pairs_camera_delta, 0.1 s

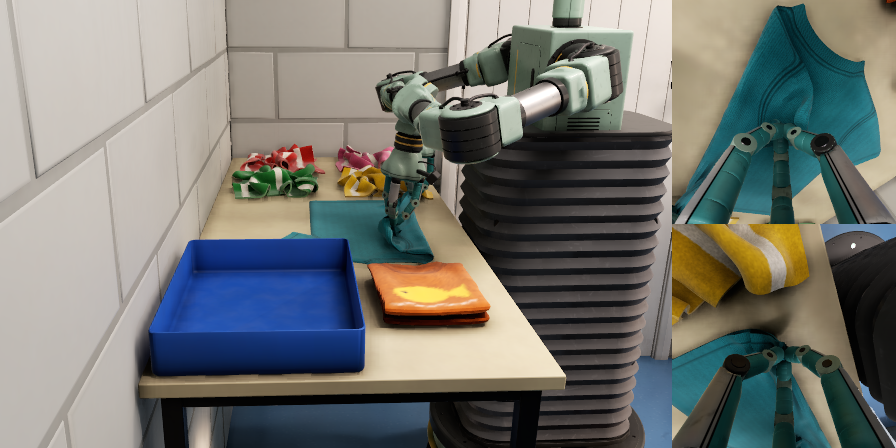R 198 -85 1732, -1 95 31, 61 26 -75, 2, tips 0 -9 147, 7 5 147, -8 5 146. L 125 -14 1464, -15 94 30, -41 21 -88, 0, tips 0 5 148, 5 -3 148, -4 -6 147. Base. Camera 506, 1 -95 -31

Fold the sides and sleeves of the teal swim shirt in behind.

R: position x=-1 y=-11 z=+14 rotation rx=+0.1 ry=+0.0 rz=-0.1 grip=+46 thumb thumb_x=+0 thumb_y=+34 thumb_z=-26 index index_x=-38 index_y=-22 index_z=-41 middle middle_x=+38 middle_y=-23 middle_z=-39 | L: position x=+3 y=-12 z=-3 rotation rx=+0.0 ry=+1.1 rz=-3.4 grip=+59 thumb thumb_x=+0 thumb_y=-37 thumb_z=-31 index index_x=-39 index_y=+22 index_z=-44 middle middle_x=+38 middle_y=+27 middle_z=-45 | base forward=+0 left=+0 turn_left=+0.0
